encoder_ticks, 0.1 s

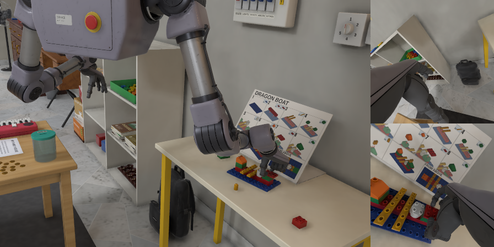R joints -12 21 85 -1 -39 45, 406 -456 46, 7 7 -100, 85 -53 2, 15, tips 15 25 108, 23 67 110, 5 45 62, -12 43 56, -28 41 51. L joints 1 25 109 21 -71 9, 487 386 219, 0 0 -100, -100 0 0, 96, tips 15 12 123, 26 -105 124, 5 -106 125, -16 -106 122, -40 -102 103. Torso joints 547. Base. Camera -768 -575 647, 87 35 -34, 39 -92 5
1913,2289,3011,2035,1603,2564,15,15,25,108,23,67,110,5,45,62,-12,43,56,-28,41,51,2056,2337,3290,2291,1236,2145,96,15,12,123,26,-105,124,5,-106,125,-16,-106,122,-40,-102,103,547,0,0,2048

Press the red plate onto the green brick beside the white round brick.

1911,2291,3018,2036,1600,2565,19,15,22,108,23,70,110,5,45,62,-12,43,56,-28,41,51,2056,2336,3290,2291,1237,2145,96,15,12,123,26,-105,124,5,-106,125,-16,-106,122,-40,-102,103,547,0,0,2048
